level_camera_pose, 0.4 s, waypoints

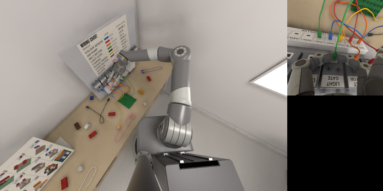R -254 738 623, -39 91 16, -42 -2 -91, 11, tips 0 -20 157, 30 126 156, 0 14 159, -30 126 156. Base. Head -4 62. Camera 924, 0 88 47, 100 0 0
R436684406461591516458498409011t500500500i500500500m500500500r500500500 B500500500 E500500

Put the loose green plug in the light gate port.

R436685406459589517458498409017t500496500m500504501r500499501 E501500
